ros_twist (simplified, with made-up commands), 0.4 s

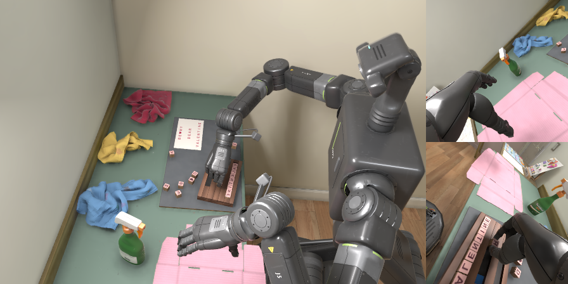R 411 -32 48, 1 1 -100, 3 100 1, 5, tips 16 33 124, 16 61 125, 7 45 63, -10 43 56, -22 42 51. L 377 350 276, 0 0 -100, -100 0 0, 96, tips 15 12 123, 21 -106 124, 4 -106 125, -13 -107 122, -28 -104 102. Base. Camera 337 762 1014, 10 -71 -70, -97 -22 8

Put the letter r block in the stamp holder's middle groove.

right_twist: {linear: {x: 0.001, y: 0.002, z: -0.005}, angular: {x: 0.00, y: 0.00, z: 0.00}}
right_gripper: {position: 0.000}
right_thumb: {thumb_x: 0.000, thumb_y: 0.000, thumb_z: 0.000}
right_index: {index_x: 0.000, index_y: 0.000, index_z: 0.000}
right_middle: {middle_x: 0.000, middle_y: 0.000, middle_z: 0.000}
right_ring: {ring_x: 0.000, ring_y: 0.000, ring_z: 0.000}
right_little: {little_x: 0.000, little_y: 0.000, little_z: 0.000}
left_twist: {linear: {x: 0.000, y: 0.000, z: 0.000}, angular: {x: 0.00, y: 0.00, z: 0.00}}
left_gripper: {position: 0.096}
left_thumb: {thumb_x: 0.000, thumb_y: 0.000, thumb_z: 0.000}
left_index: {index_x: 0.000, index_y: 0.000, index_z: 0.000}
left_middle: {middle_x: 0.000, middle_y: 0.000, middle_z: 0.000}
left_ring: {ring_x: 0.000, ring_y: 0.000, ring_z: 0.000}
left_little: {little_x: 0.000, little_y: 0.000, little_z: 0.000}
cmd_vel: {linear: {x: 0.000, y: 0.000}, angular: {z: 0.000}}
